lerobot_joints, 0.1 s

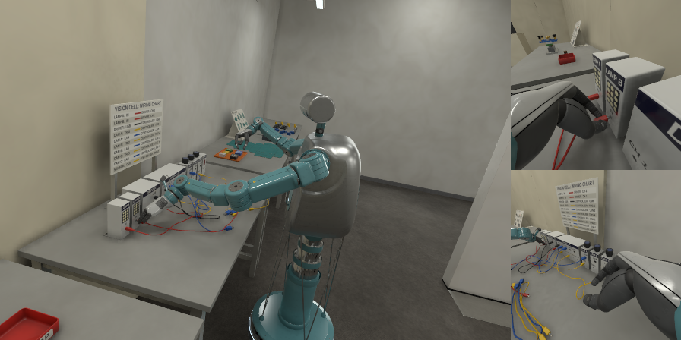R joints 54 54 -9 67 99 -94 -7, 516 -402 233, -22 63 -75, 94 34 0, 11, tips 15 28 124, 15 66 125, 6 43 74. L joints 68 28 -66 56 13 -75 138, 701 372 47, 59 0 -81, 0 -100 0, 1, tips 17 -36 124, 16 -57 124, 6 -45 62. Torso joints 298. Base. Camera 85 1372 694, 17 -94 -31, -96 -22 14
{"right_j1.pos": 53.9, "right_j2.pos": 53.9, "right_j3.pos": -9.1, "right_j4.pos": 66.5, "right_j5.pos": 98.6, "right_j6.pos": -94.0, "right_j7.pos": -6.9, "right_grip.pos": 12, "right_thumb_x.pos": 14.6, "right_thumb_y.pos": 28.1, "right_thumb_z.pos": 124.4, "right_index_x.pos": 15.0, "right_index_y.pos": 65.8, "right_index_z.pos": 125.3, "right_middle_x.pos": 6.1, "right_middle_y.pos": 43.0, "right_middle_z.pos": 74.2, "left_j1.pos": 67.5, "left_j2.pos": 27.8, "left_j3.pos": -66.2, "left_j4.pos": 56.1, "left_j5.pos": 13.2, "left_j6.pos": -74.8, "left_j7.pos": 138.0, "left_grip.pos": 1, "left_thumb_x.pos": 16.6, "left_thumb_y.pos": -35.7, "left_thumb_z.pos": 123.5, "left_index_x.pos": 16.0, "left_index_y.pos": -57.2, "left_index_z.pos": 124.3, "left_middle_x.pos": 6.4, "left_middle_y.pos": -45.5, "left_middle_z.pos": 62.4, "t1.pos": 297.6, "forward.pos": 0.0, "left.pos": 0.0, "turn_left.pos": 0.0}

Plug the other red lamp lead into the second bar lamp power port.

{"right_j1.pos": 54.0, "right_j2.pos": 53.9, "right_j3.pos": -9.1, "right_j4.pos": 66.4, "right_j5.pos": 98.5, "right_j6.pos": -94.1, "right_j7.pos": -6.9, "right_grip.pos": 12, "right_thumb_x.pos": 14.8, "right_thumb_y.pos": 28.7, "right_thumb_z.pos": 124.2, "right_index_x.pos": 14.6, "right_index_y.pos": 65.4, "right_index_z.pos": 125.2, "right_middle_x.pos": 5.7, "right_middle_y.pos": 43.3, "right_middle_z.pos": 73.8, "left_j1.pos": 67.7, "left_j2.pos": 27.4, "left_j3.pos": -66.2, "left_j4.pos": 55.3, "left_j5.pos": 13.1, "left_j6.pos": -74.4, "left_j7.pos": 137.9, "left_grip.pos": 0, "left_thumb_x.pos": 18.6, "left_thumb_y.pos": -50.7, "left_thumb_z.pos": 118.5, "left_index_x.pos": 19.0, "left_index_y.pos": -43.2, "left_index_z.pos": 119.3, "left_middle_x.pos": 6.4, "left_middle_y.pos": -45.1, "left_middle_z.pos": 62.3, "t1.pos": 297.6, "forward.pos": 0.0, "left.pos": -0.1, "turn_left.pos": 0.0}
